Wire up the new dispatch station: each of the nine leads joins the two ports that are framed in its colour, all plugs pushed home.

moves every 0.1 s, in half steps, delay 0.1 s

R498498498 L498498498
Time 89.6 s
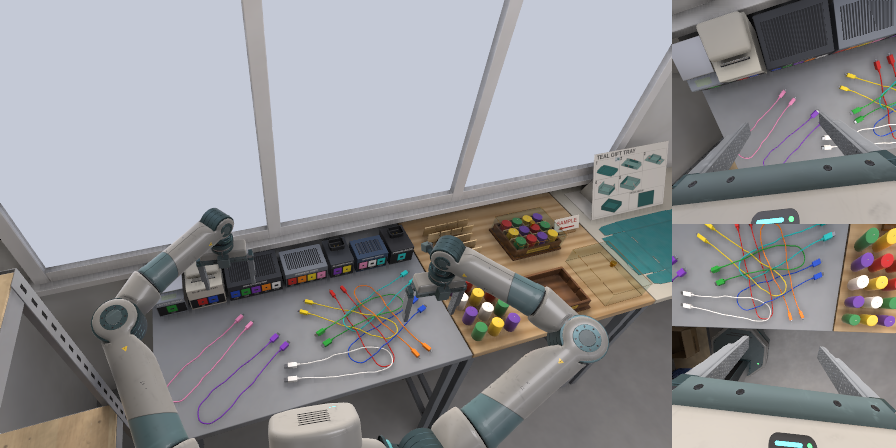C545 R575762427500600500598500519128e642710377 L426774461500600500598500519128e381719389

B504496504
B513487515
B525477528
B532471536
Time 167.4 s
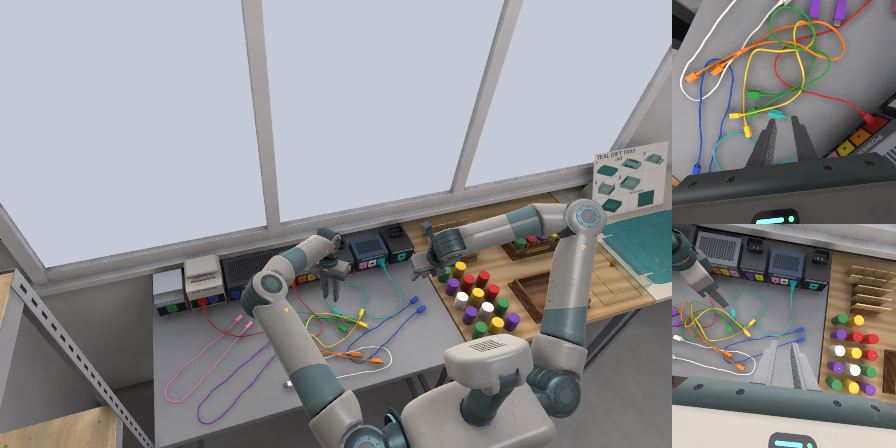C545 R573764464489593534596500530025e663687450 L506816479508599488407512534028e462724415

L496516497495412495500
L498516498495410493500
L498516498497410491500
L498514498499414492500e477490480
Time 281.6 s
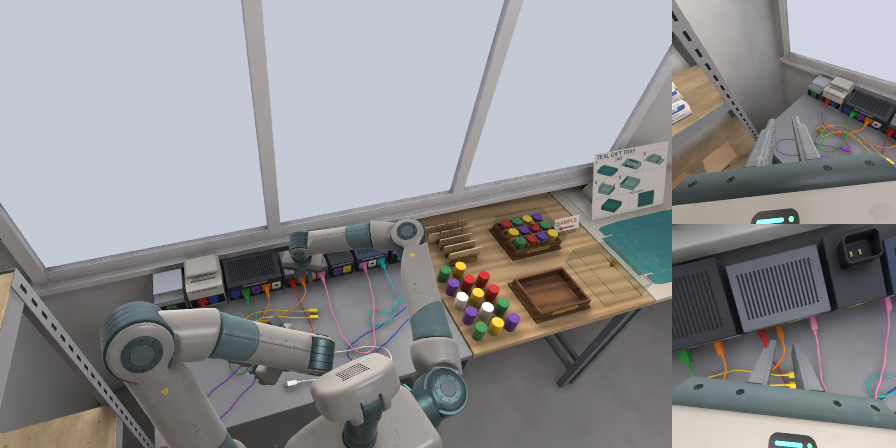C545 R482813495505598521597500477030e560724467 L445735383425557533540500591030e427652340

R517490456498586500500
R516496454498586500500
R516502454500586500500
R517508456500586500500
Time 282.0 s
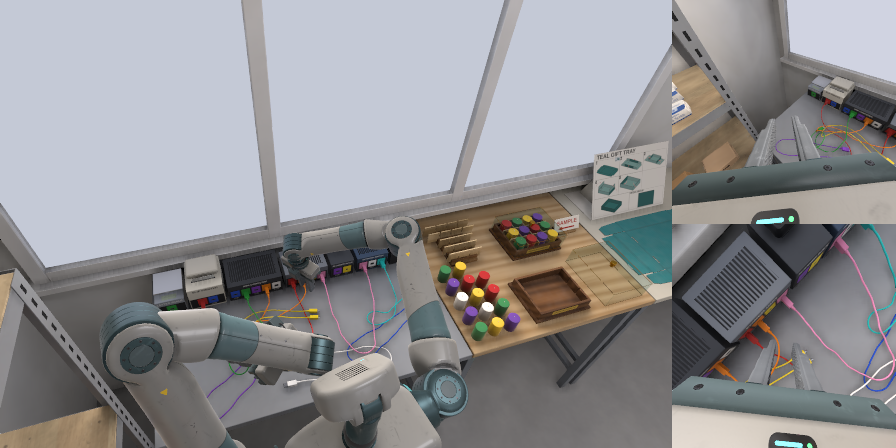C545 R485813488514598516576500435030e557722466 L445735383425557533540500591030e427652340

R517512456500586500500
R515516458500586500500e488506500
R513516460500582500500e492506501
R512516467500568502500e498506502
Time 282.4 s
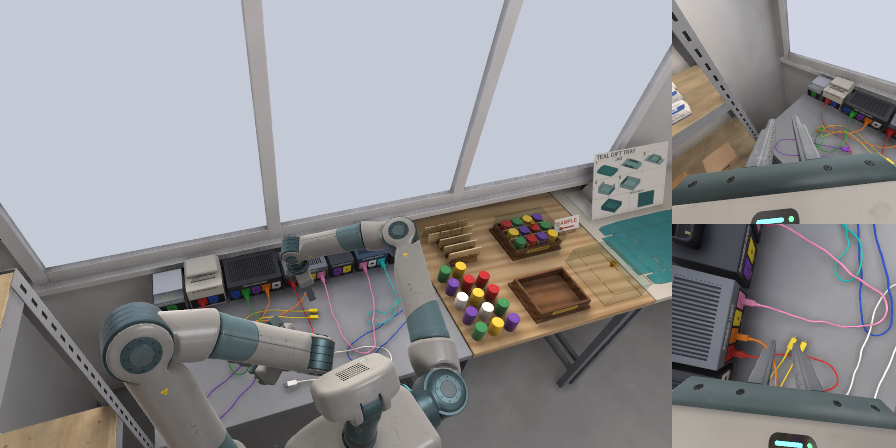C545 R488815480520598507531500405030e555723466 L445735383425557533540500591030e427652340

R509514473500546502500
R507510481500524500500
hold
R501500494500502500500
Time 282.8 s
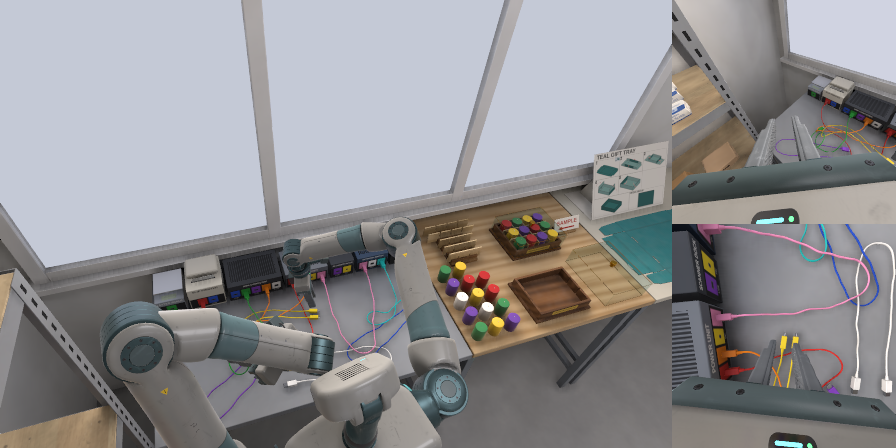C545 R490818476521598501504500400030e555723466 L445735383425557533541500591030e427652340

hold
R500498498
hold
R506500499500500500491
R512504500
R526514500
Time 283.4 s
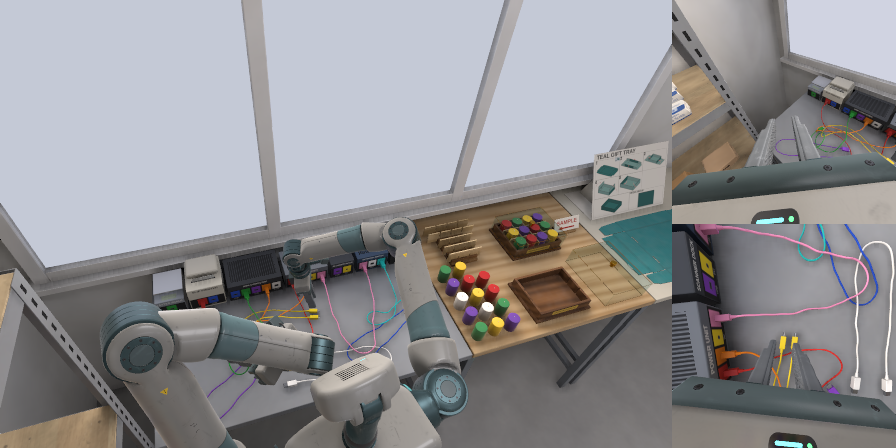C545 R490818476521598501504500400022e556723466 L445735383425557533541500591030e427652340

R542528501
R546544502
R535558500
R520558499
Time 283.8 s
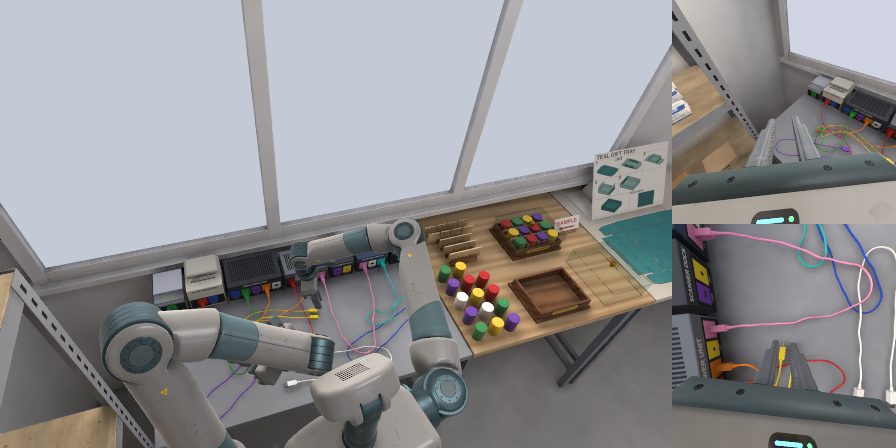C545 R496823477521598501504500400021e561726467 L445735383425558533541500591030e427652340

R509546497
R502528498
R500516498
R496506497
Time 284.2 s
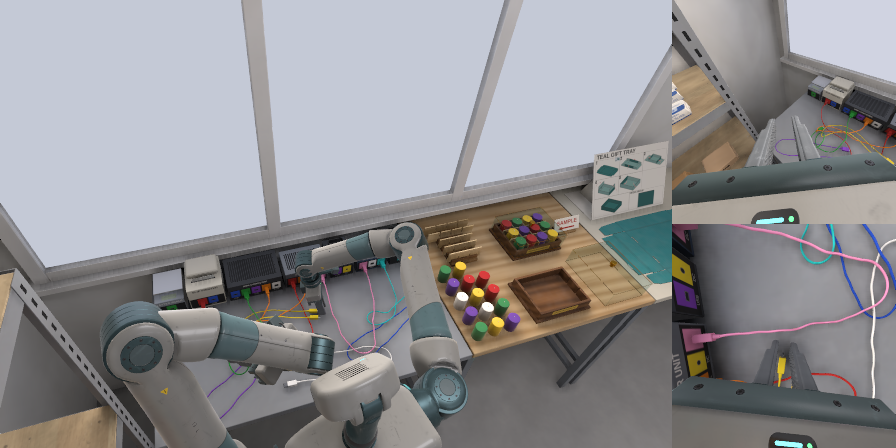C545 R499832477521598501504500400021e562731468 L445735383425558533541500591030e427652340

R492502499
R484500497
R474498498
R468498497
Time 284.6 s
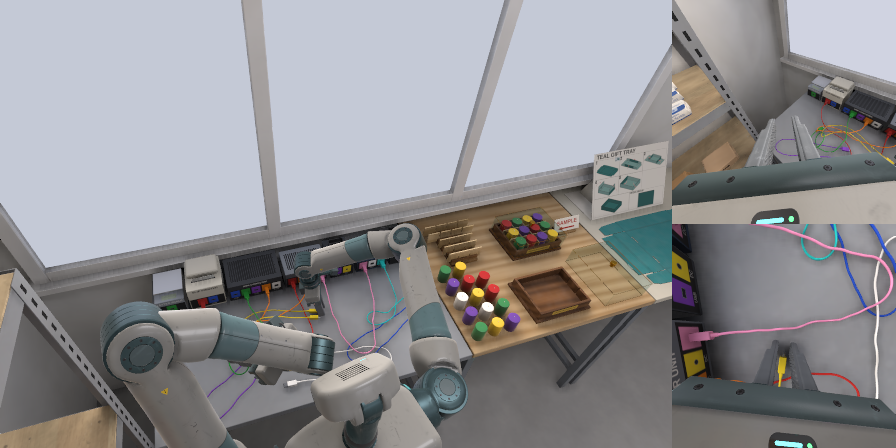C545 R497833477521598501504500400021e559732468 L445735383425557533541500591030e427652340

R464498496
R468498497
R476498496
R486498498
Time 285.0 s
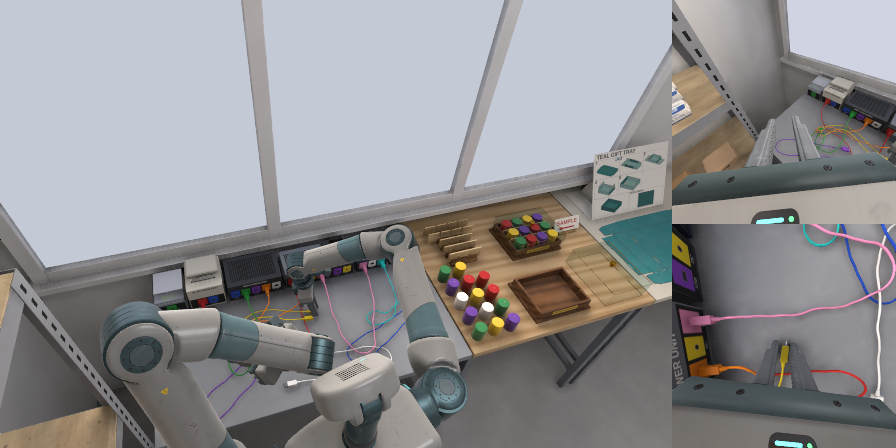C545 R491833476521598500504500400021e555733468 L445735383425558533540500591030e427652340

hold
hold
hold
hold
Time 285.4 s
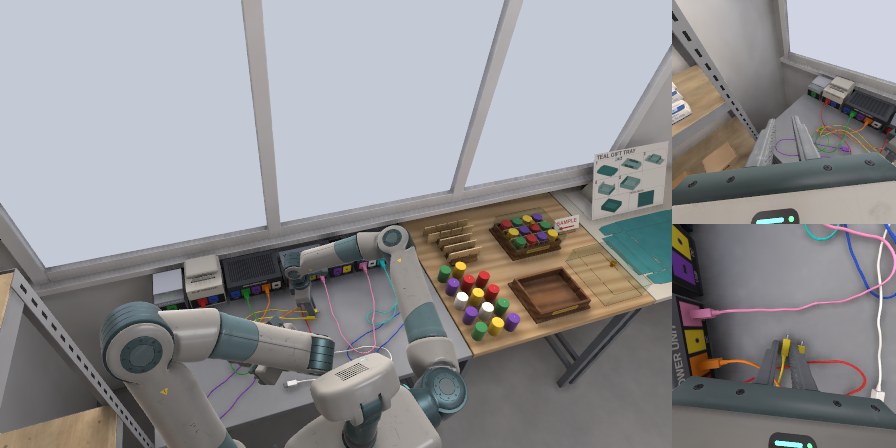C545 R489833476521598501504500400021e553733467 L445735383425557533541500591030e427652340

hold
hold
hold
hold
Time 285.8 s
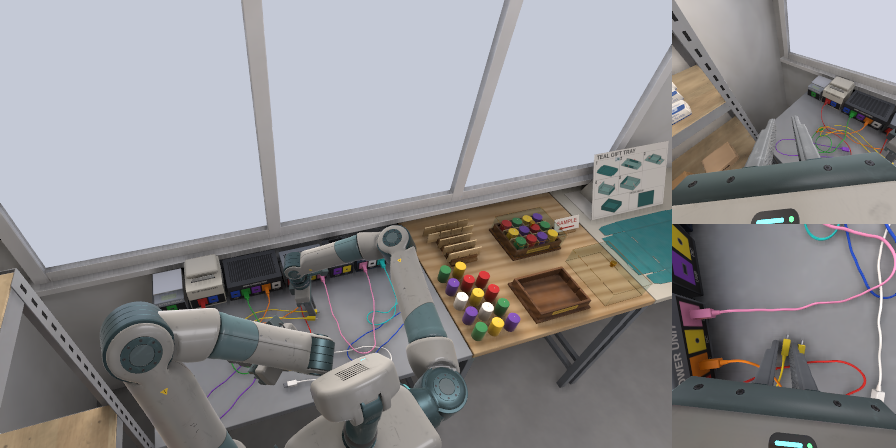C545 R489833476521598501504500400021e553733467 L445735383425557533541500591030e427652340

hold
hold
hold
hold
R500496498500500500479
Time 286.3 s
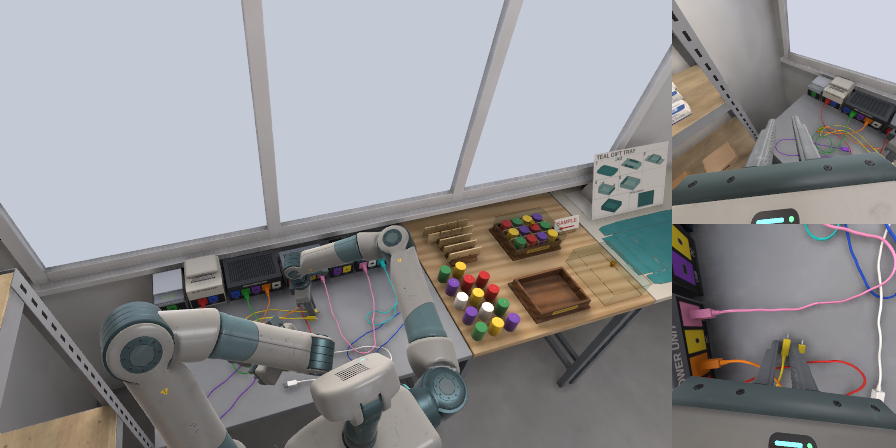C545 R490833476521598501504500400021e553733467 L445735383425557533541500591030e427652340

hold
hold
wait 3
R500484500e496486497
R500468498500496500500
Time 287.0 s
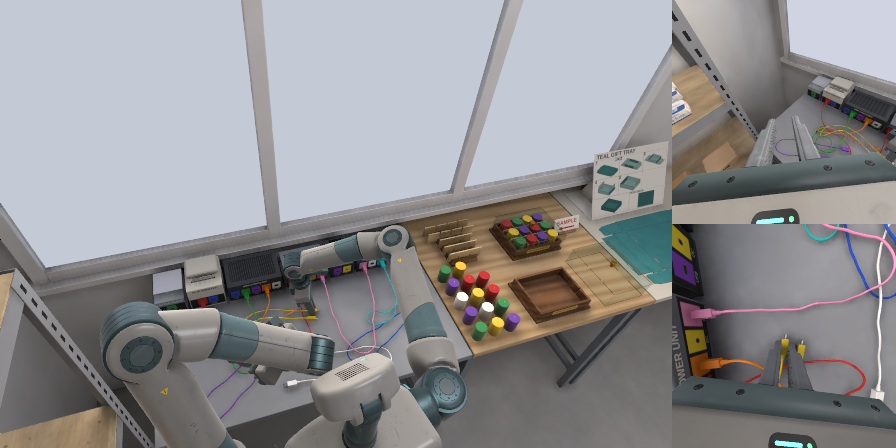C545 R490833476521598500504500400012e553732467 L445735383425558533541500591030e427652340

R500450498500476500500
R501442496500452498500
R500438500500430498500
R501440504500418498500
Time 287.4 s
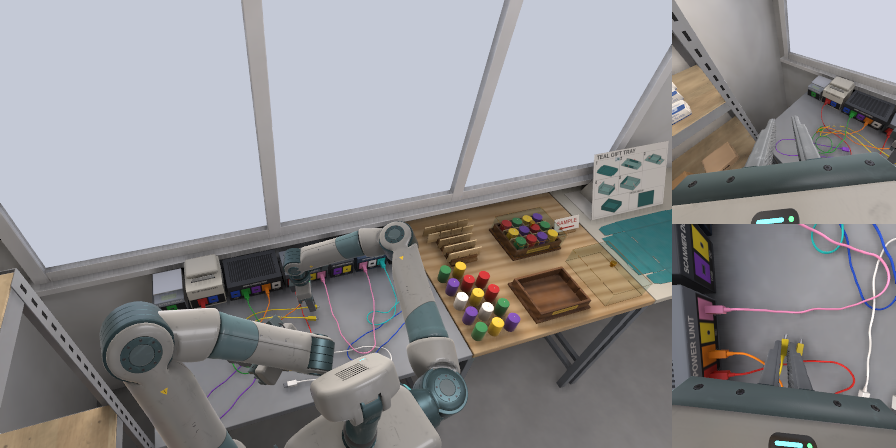C545 R490826476520598504517500402012e554727467 L445735383425558533540500591030e427652340

R502440511500412500500
R505444517500412500500
R507454530500412500500e539476496
R510468540500412498500
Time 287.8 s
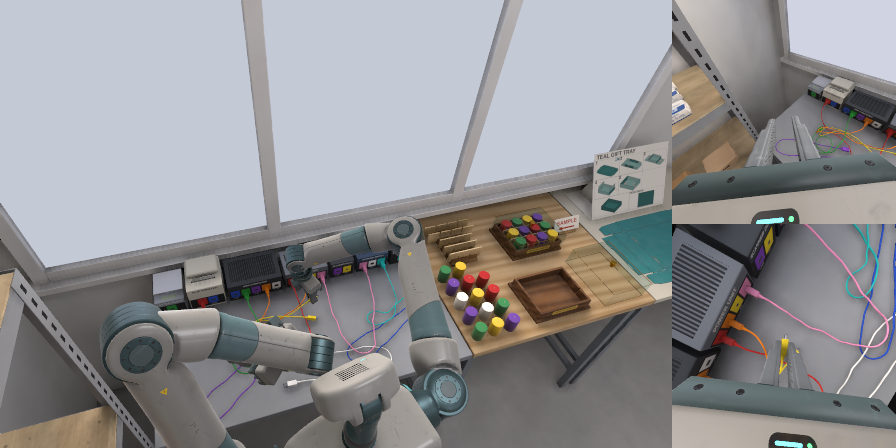C545 R490815478516598514565500424012e560722466 L445735383425558533541500591030e427652340

R510486548500410498500
R510500550502410500500
R508516550502410500500
R506524550502412500500e544526505
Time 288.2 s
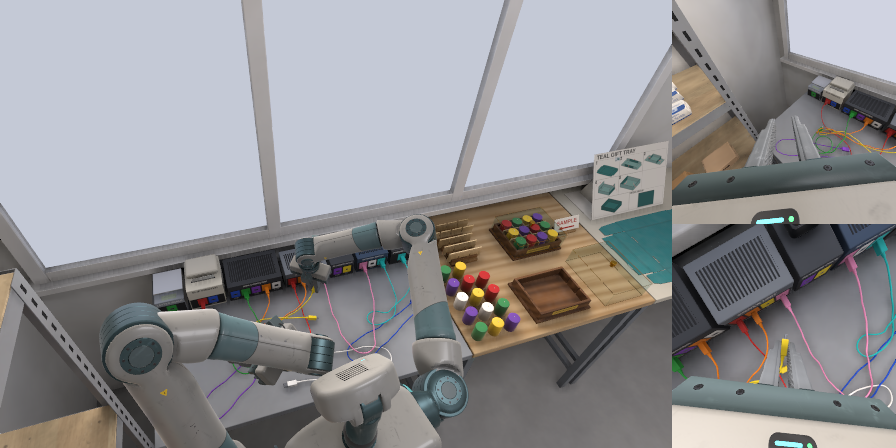C545 R491812487506598520596500471012e568721466 L445735383425558533541500591030e427652340

R500536549502420500500
R496546546502434500500
R493552539502458500500
R491546531
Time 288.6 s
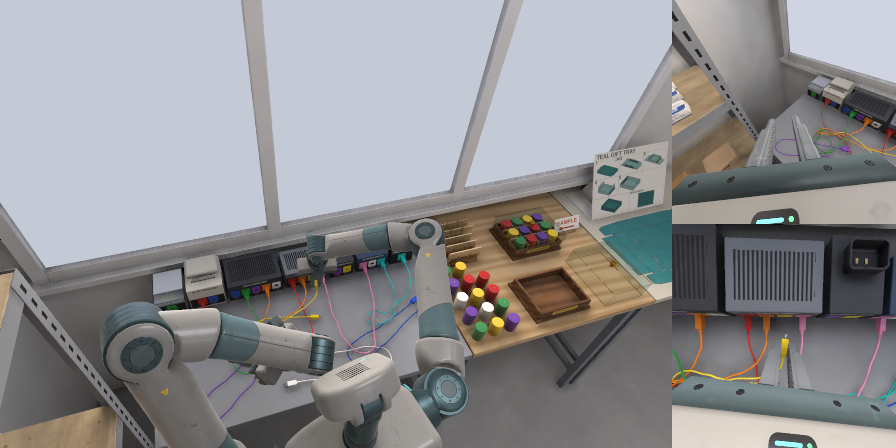C545 R492818496495598521598500521012e575727468 L446735383425557533541500591030e427652340

R492534521
R496520512
hold
R500500500
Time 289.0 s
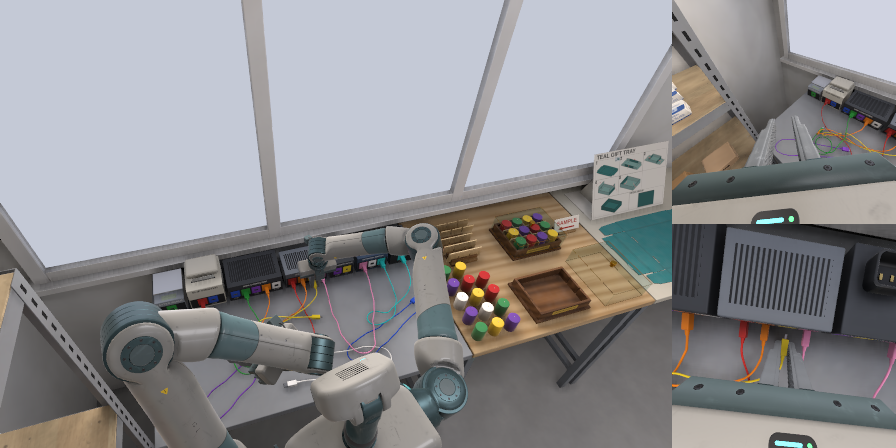C545 R490826501493597521596500530012e573732468 L445735383425558533541500591030e427652340

hold
hold
hold
R497498504
R495498507498500500500
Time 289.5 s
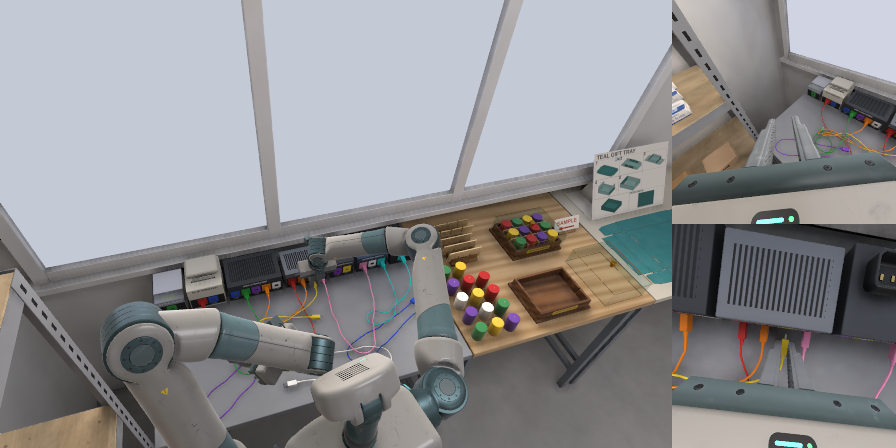C545 R490826501493597522596500529012e573732468 L445735383425557533541500591030e427652340

R494498511
R494498513
R495498517
R494498521
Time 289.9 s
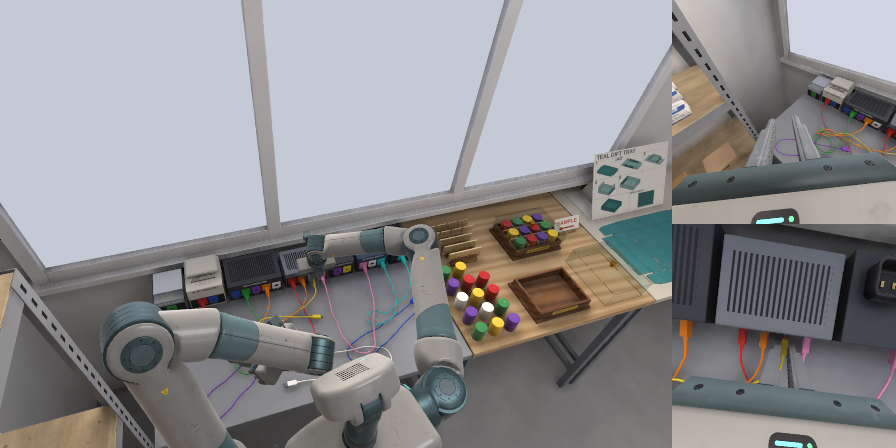C545 R489826504494598520596500529012e571733469 L445735383425557533541500591030e427652340

R492498523
R491498529
R491500527
R491500527
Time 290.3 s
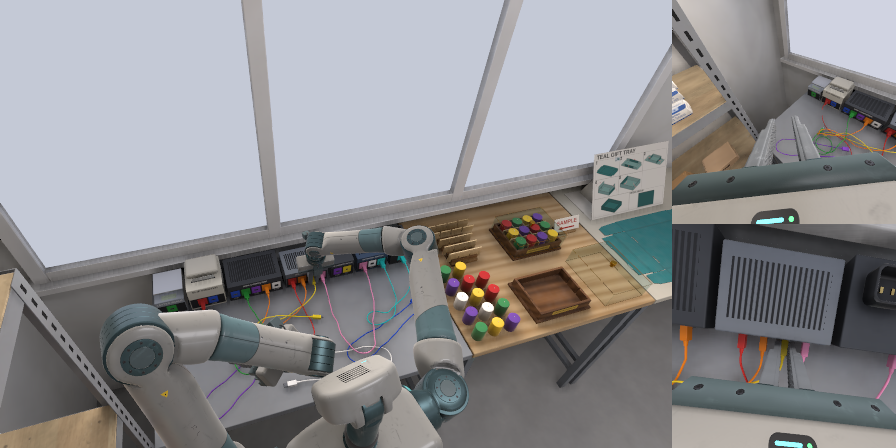C545 R489826506494598519596500529012e570734469 L446735382425557533541500591030e427652341

hold
R495500519
R496500512
R499500504
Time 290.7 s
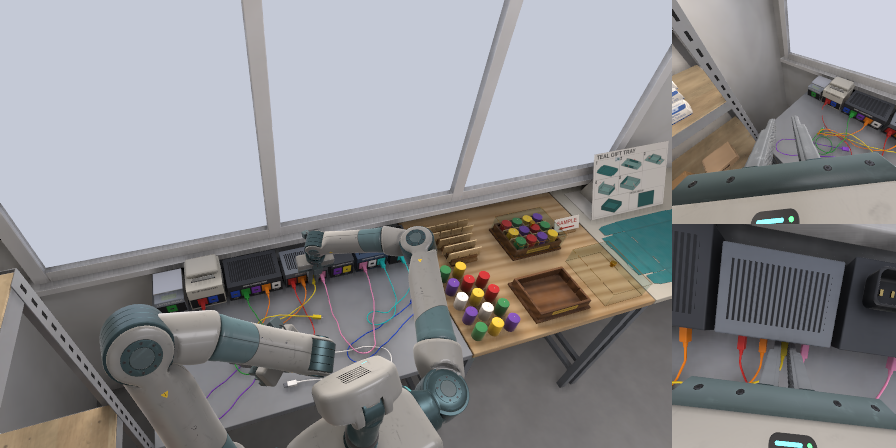C545 R489826506495598519596500530012e569734469 L446735382425557533541500591030e426652341

R500500500
R501500496
hold
hold
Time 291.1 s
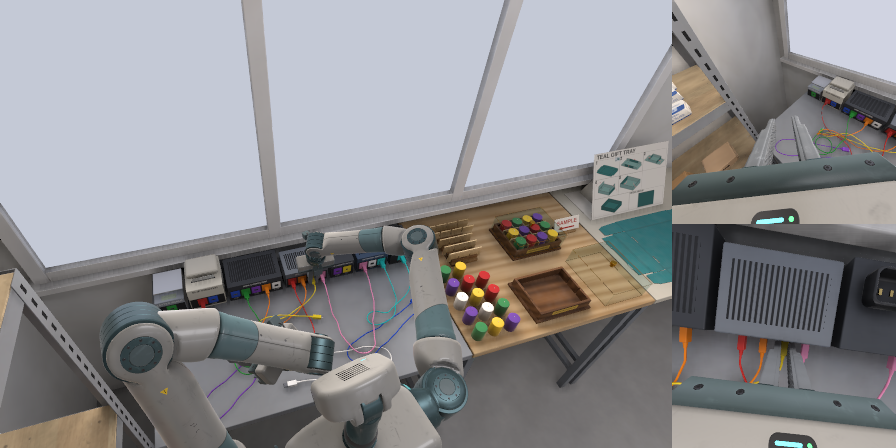C545 R489826506494598521596500529012e570734469 L445735383425558533540500591030e426652341

hold
R499500496500500500510
hold
hold
R500496498
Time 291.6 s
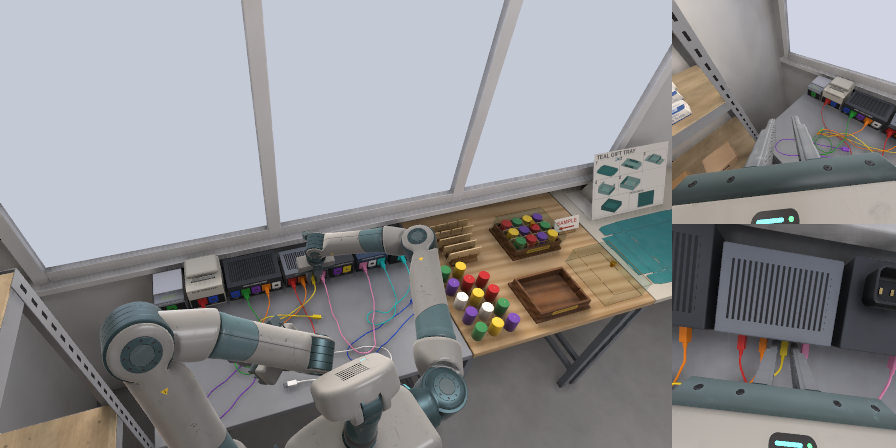C545 R489826505494598521596500529022e571734469 L445735383425557533540500591030e427652340

R501488496
R501472492
R502454488500510500508e499470496
R505438485500530500500
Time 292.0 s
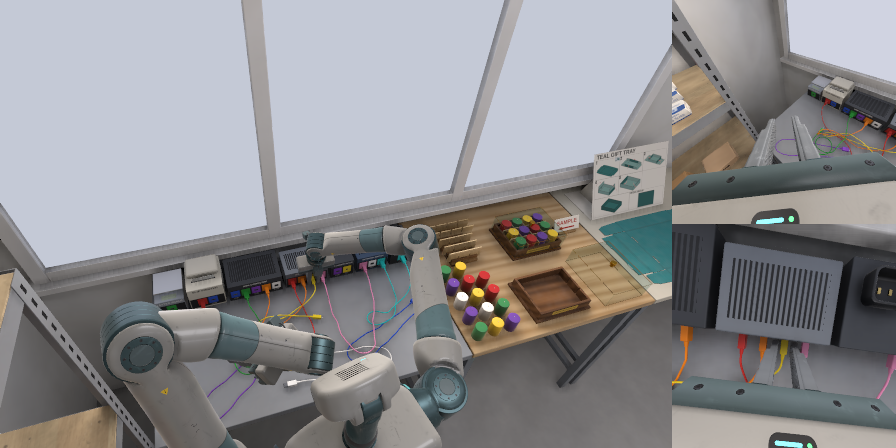C545 R489825505493598521596500529022e571733469 L445735383425557533541500591030e427652340

R504432478500552500500
R503436472500572500500
R500448462500582498500
R500462451498588498500
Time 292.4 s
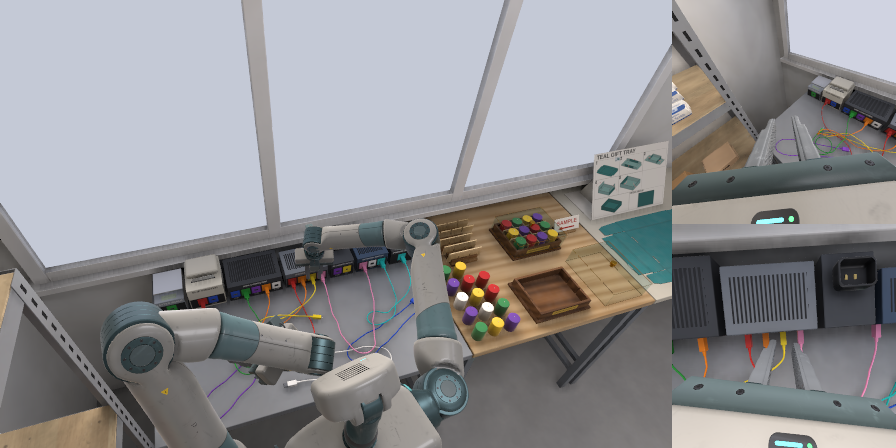C545 R490814502499598522600501502030e570725467 L446735383425557533540500591030e427652340

R497474443498588500500e455472492
R496484439500590500500
R494490436500590500500
R495496434500590500500
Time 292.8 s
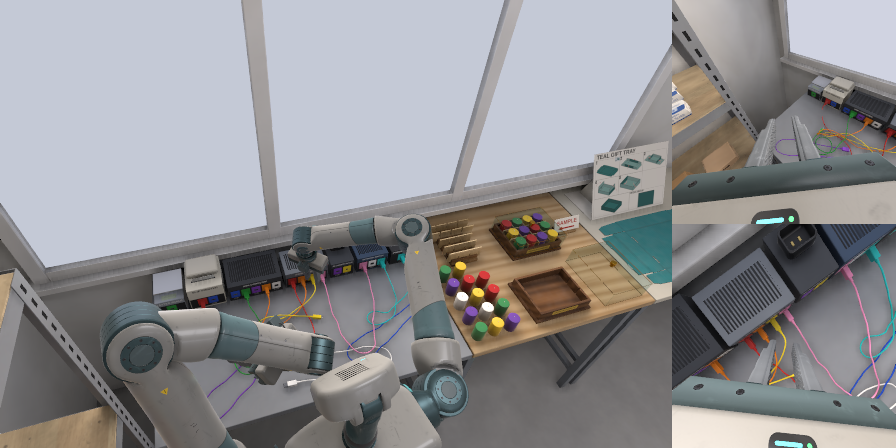C545 R489808491512598518582500442030e561718465 L445735383425557533540500591030e427652340

R494498436500590500500
R496498437500588500500e470492495
R496498437500586502500e477488494
R496498439500584502500
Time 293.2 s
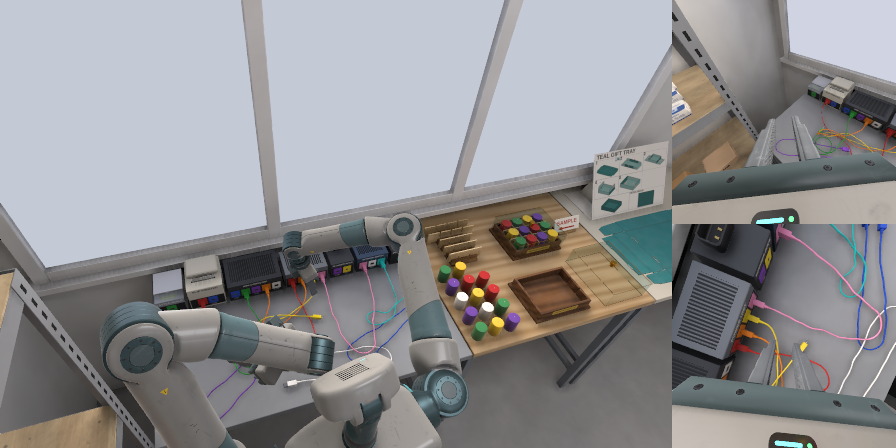C545 R488808481519598510545500410030e557717465 L445735383425557533540500591030e427652340

R497498445500572500500
R499498457498550500500
R501498472498528500500
R501498484
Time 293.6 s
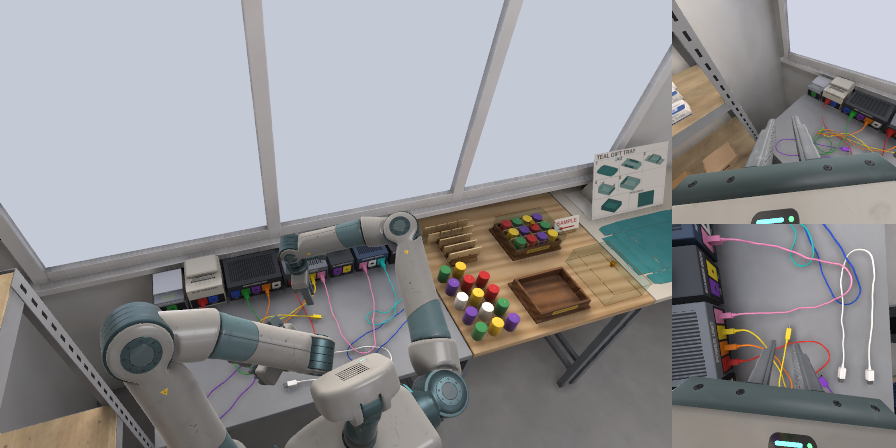C545 R488808471521598501501500400030e555715464 L445735383425557533541500591030e427652340

hold
hold
hold
R504510499502498500497
R509526497
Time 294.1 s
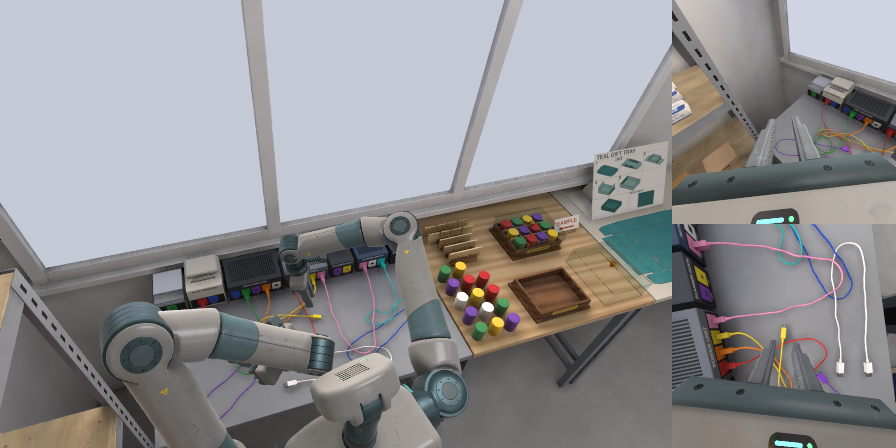C545 R488808470521598499496500400030e555715464 L445735383425558533540500591030e427652340

R516552499500496500500
R523574498500496500500
R522588500500494500500
R519590497e498552512
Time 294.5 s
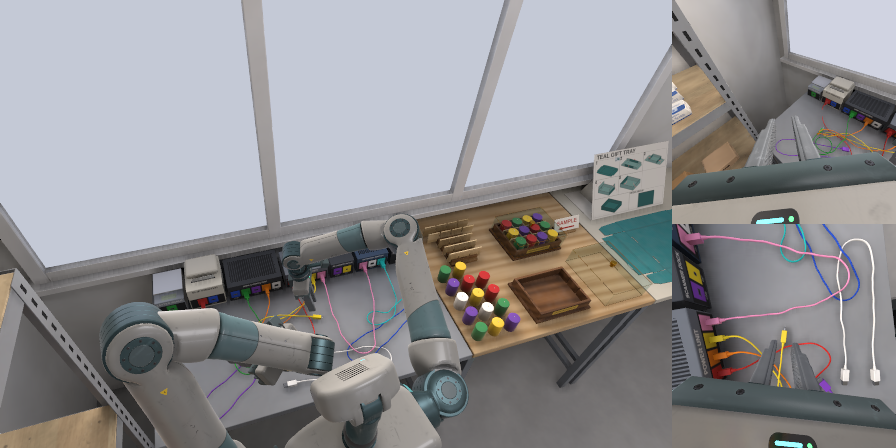C545 R490816470521598500498500400027e556720465 L445735383425558533541500591030e427652340

R512574498e495538507
R506554499502498500500e493530505
R502532498
R500518498
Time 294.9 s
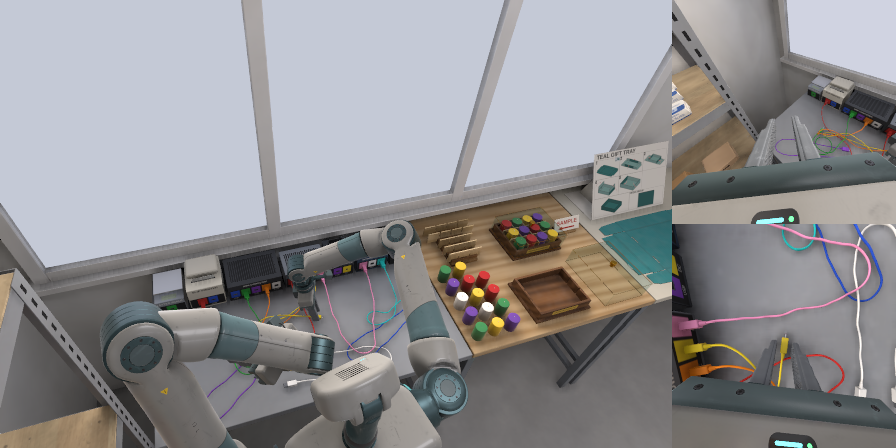C545 R493831470521598500500500400027e555727467 L445735383425558533541500591030e427652340

hold
hold
hold
R498498498500500502473
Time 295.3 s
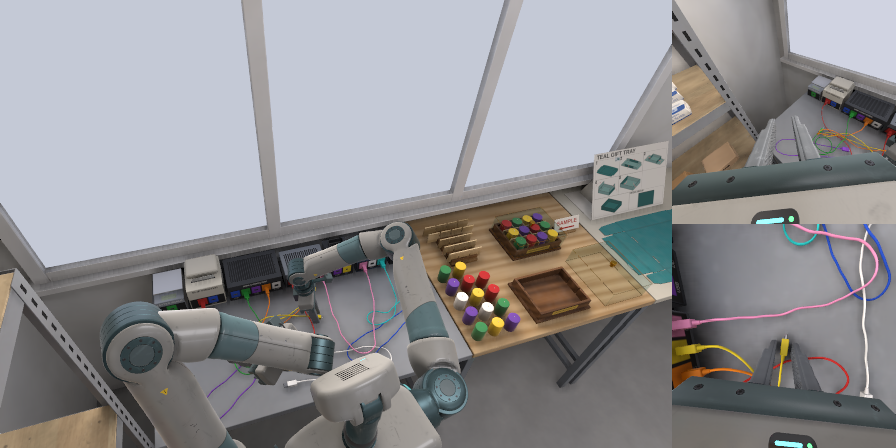C545 R493833470521598501500501400027e555729467 L445735383425557533541500591030e427652340

hold
R500498498500500500500
hold
R500496498
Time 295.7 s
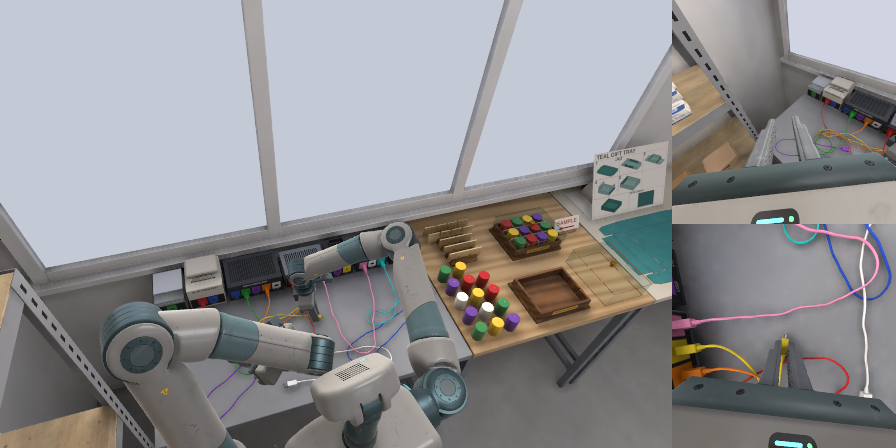C545 R493833470520598500500500400012e555729467 L445735383425557533541500591030e427652340

R500488498
R500474498
R502448500
R504428503
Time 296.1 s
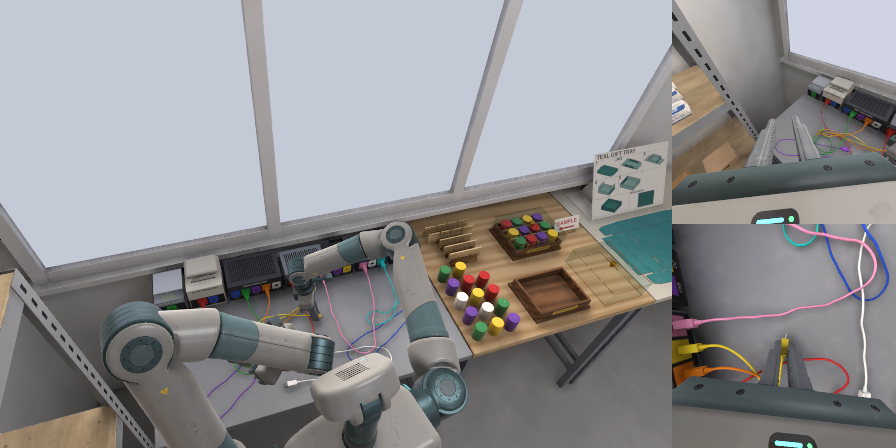C545 R493832470521598501500500400012e556728467 L445735383425558533541500591030e427652340

R507414507
R511416510
R511432510
R511456510e509474493
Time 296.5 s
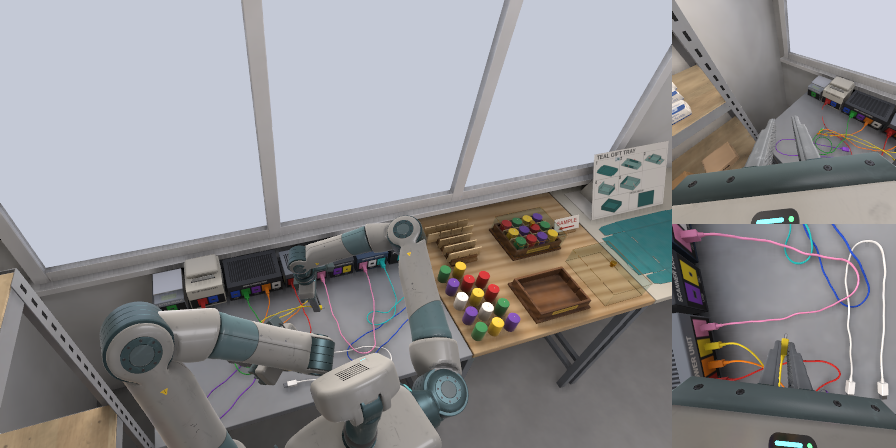C545 R494818471520598501500501400012e559721466 L445735383425557533540500591030e427652340

R507478505
hold
hold
hold
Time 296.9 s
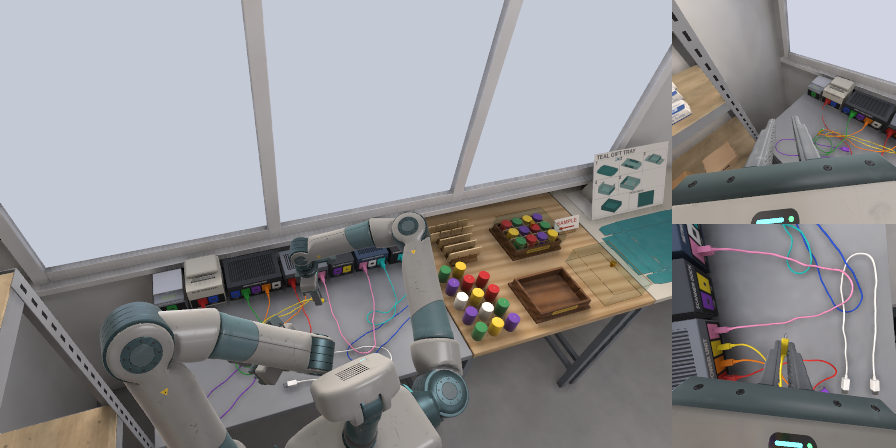C545 R495812473521598500500500400012e561717465 L445735383425557533540500591030e427652340

R506498503500490500500
R514498511500478500500
R526498525500458500500
R539498535500440500500
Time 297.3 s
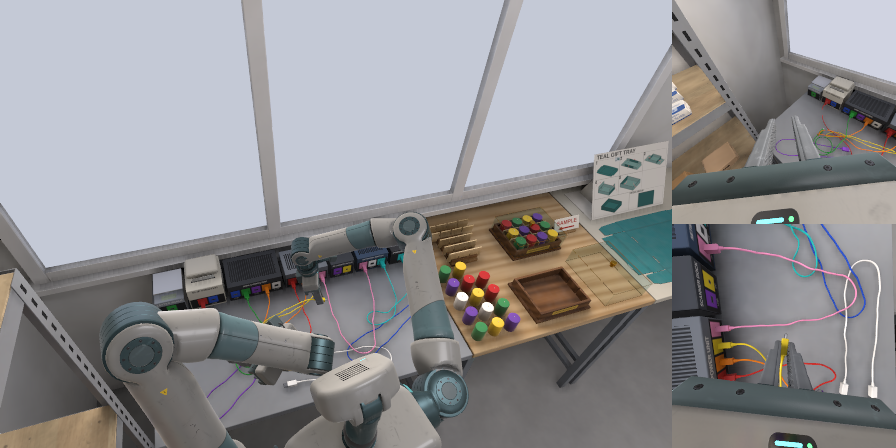C545 R497812474521598502509500400012e562717465 L445735383425558533541500591030e427652340

R548498542500424500500
R553498547500418498500
R555498548500414498500e569502497
R555498550500414498500
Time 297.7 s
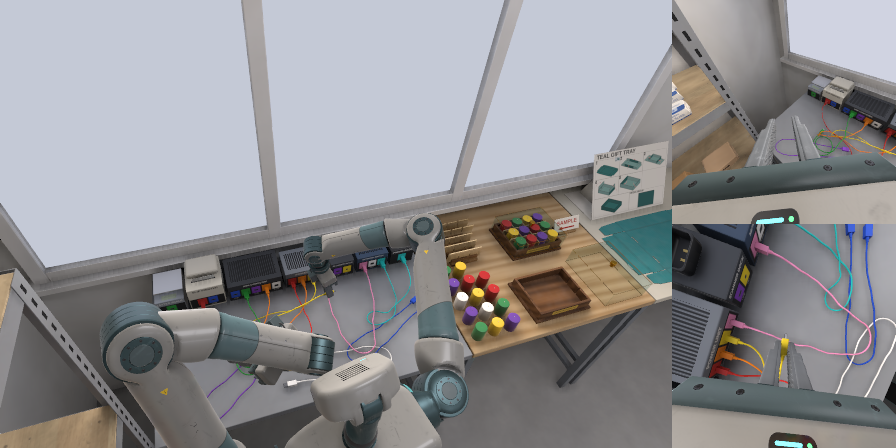C545 R505812483518598511553500415012e572718466 L445735383425557533541500591030e427652340

R555498550502414498500
R555498550502414498500
R555498550502414498500
R553502549500414500500e582518485
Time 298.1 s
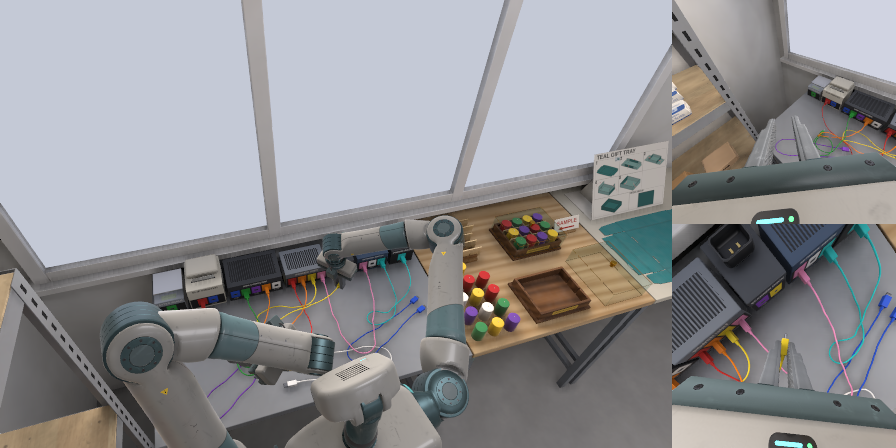C545 R515813492510598520589500455012e586720465 L445735383425558533541500591030e427652340

R546510552500414500500e573522486
R540518553502414500500e561528488
R529534556502424498500
R517548554502440498500
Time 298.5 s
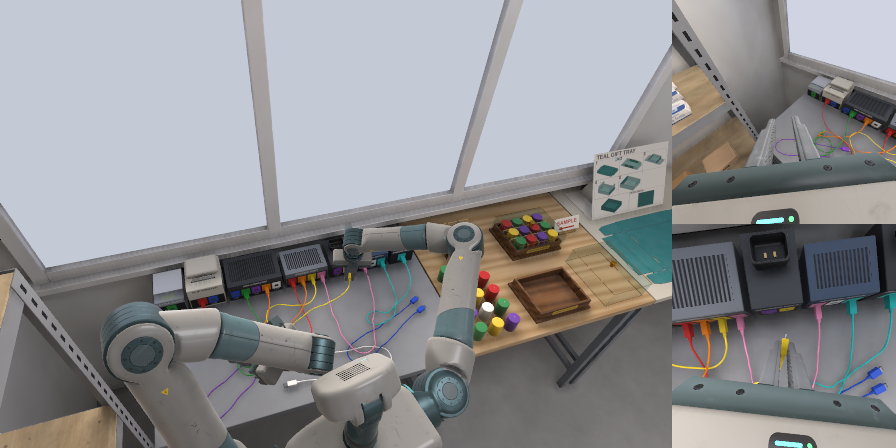C545 R523815502498598522600500508012e601724462 L446735383425557533541500591030e427652340

R505552543502464498500
R497546532502484500500
R495530519
R496518510
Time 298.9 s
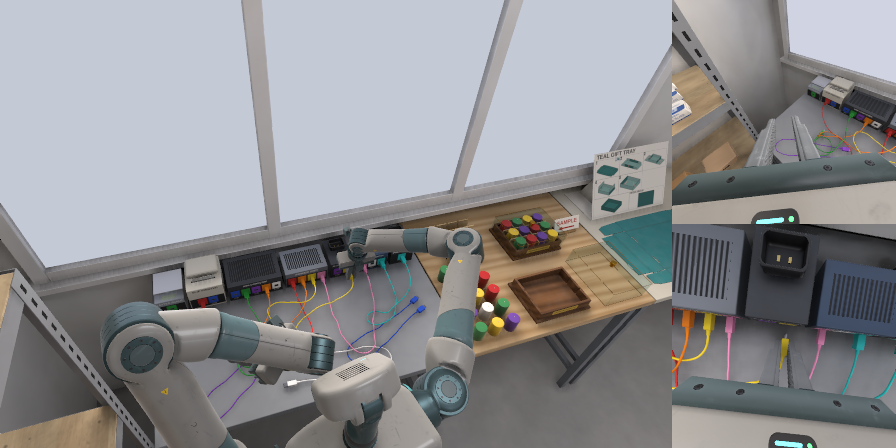C545 R524825511494598521596500529012e602731463 L445735383425558533541500591030e426652340

R497506504
R498500500
hold
hold
R498496502500498500500
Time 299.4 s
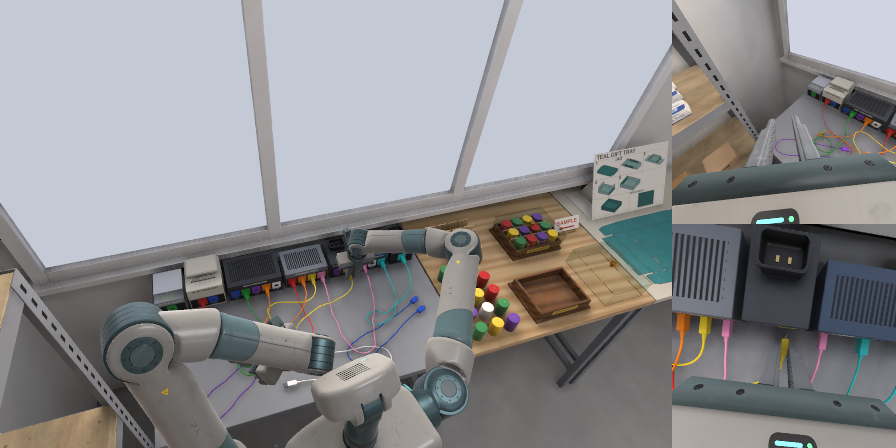C545 R524826511494597522596500529012e601732463 L446735383425557533541500591030e427652340

R497496508502496500500
R496498512
R496498513
R493498517
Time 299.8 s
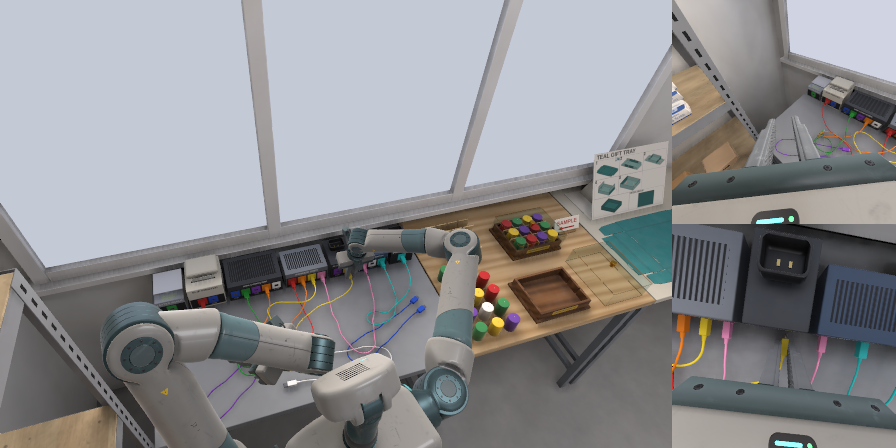C545 R524826513493597522595500530012e601732464 L446735383425557533541500591030e427652340

R492496521
R492496523
R491496529
R491500527
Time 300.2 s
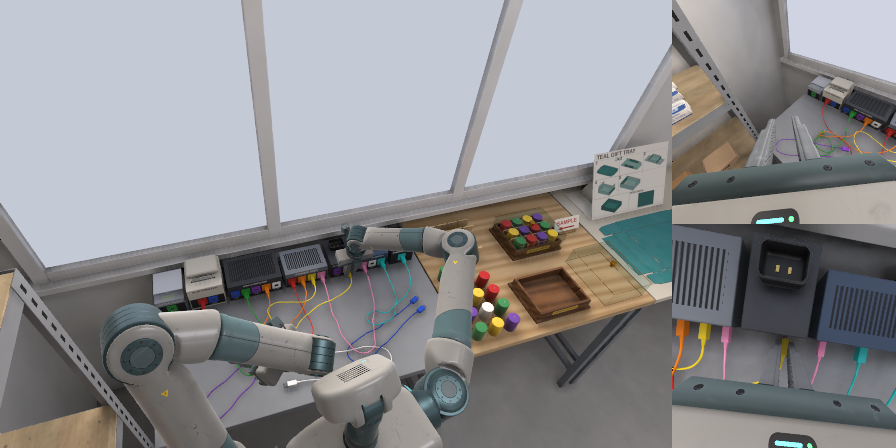C545 R523826515494598521595500531012e598733464 L446735382425557534541499591030e427652340

R491500527
hold
hold
R495500515
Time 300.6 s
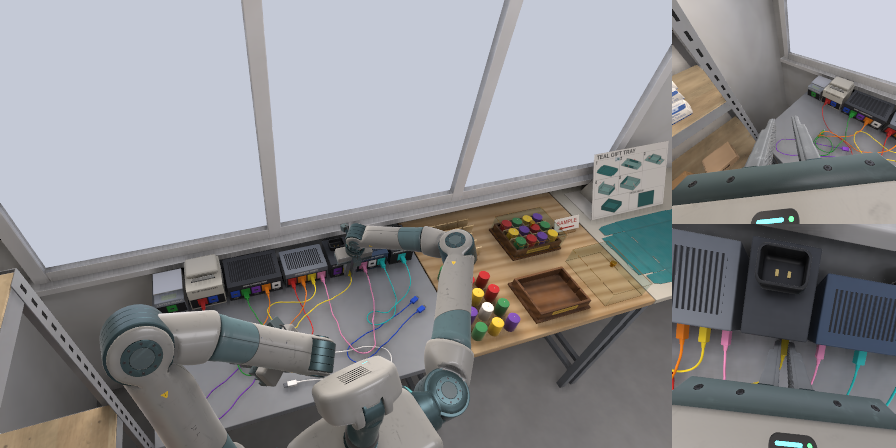C545 R523826515494598519595500530012e597733465 L446735382425557534541499591030e426652341

R497500508
R498500502e507492497
R498498500
R498498500
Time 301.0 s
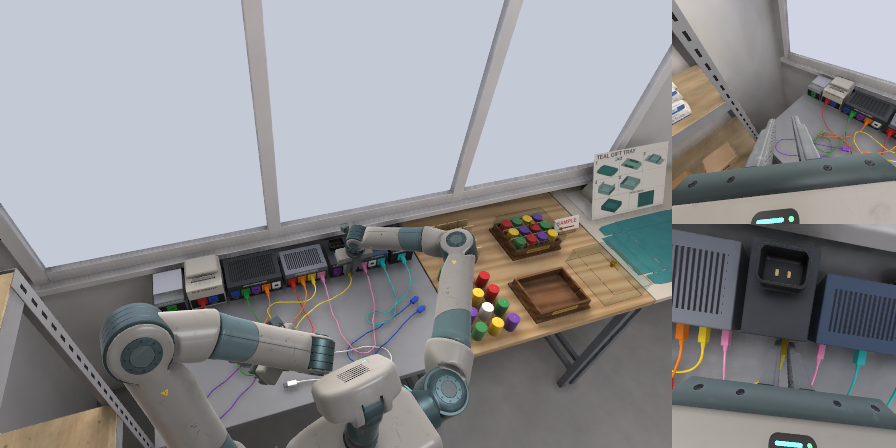C545 R523826516494598521595500530012e598732465 L445735383425557533540500591030e426652341

hold
hold
R497498504
R495498507
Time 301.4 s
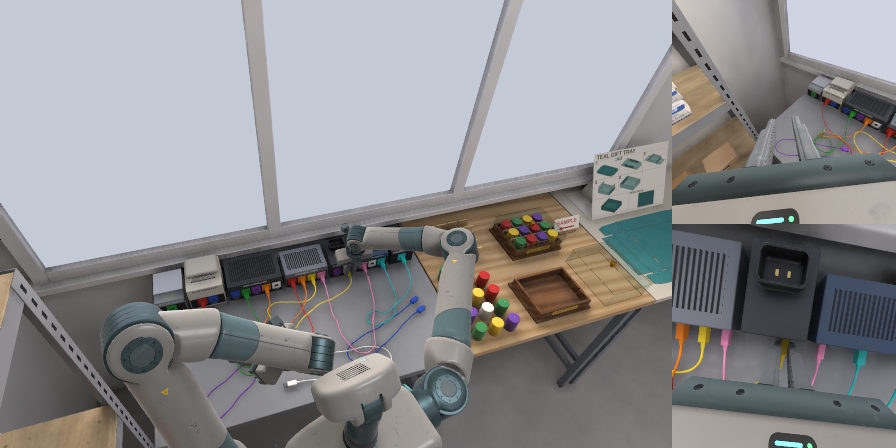C545 R523826516493597522595500530012e599732464 L446735383425557533540500591030e426652341

R493498515
R492498523
R491498529
R491498531
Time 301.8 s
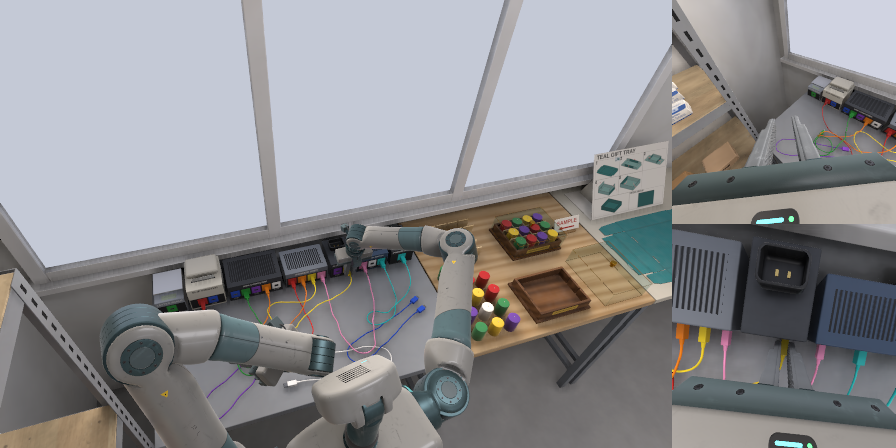C545 R523826516494598520595500530012e598732465 L446735382425557534541499591030e427652340

R490498533
R491498529
R495498517
R499498508
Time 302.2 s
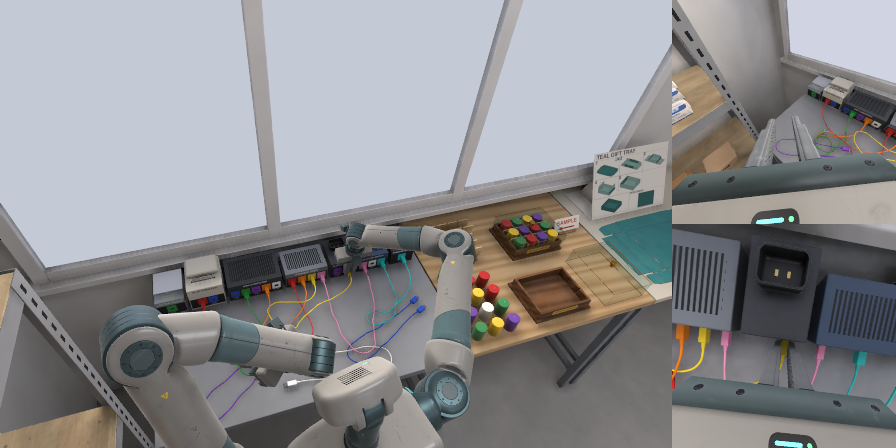C545 R523826516494598519595500530012e597733465 L446735382425557534541499591030e426652341

R500498502
R498498498
hold
hold
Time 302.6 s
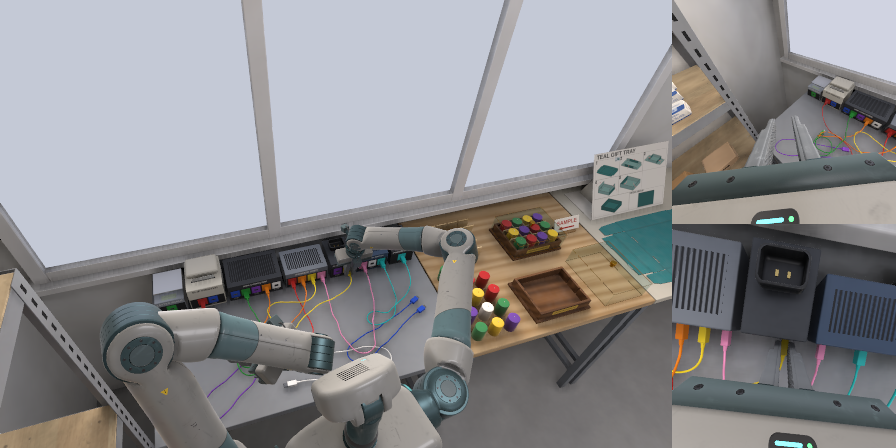C545 R523826516494597522595500530012e598732465 L445735383425558533540500591030e426652341

hold
hold
hold
R498498500500500500510
hold
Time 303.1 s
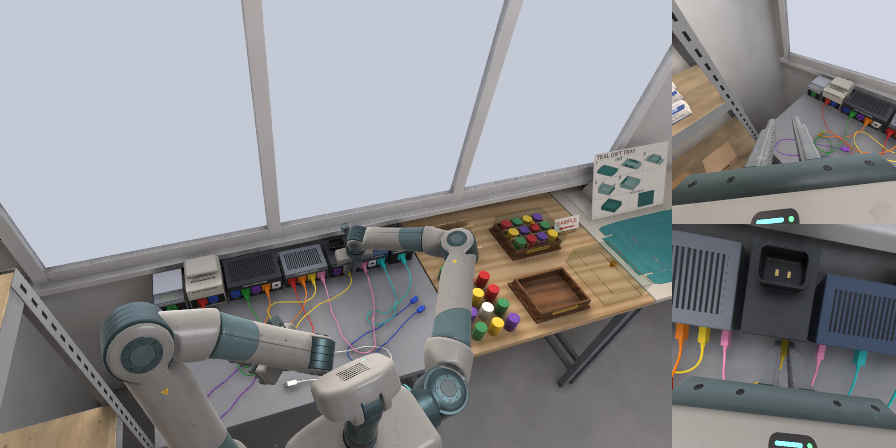C545 R523826516493597522595500530012e599732464 L446735383425557533540500591030e426652340

hold
hold
R501488494
R502474490
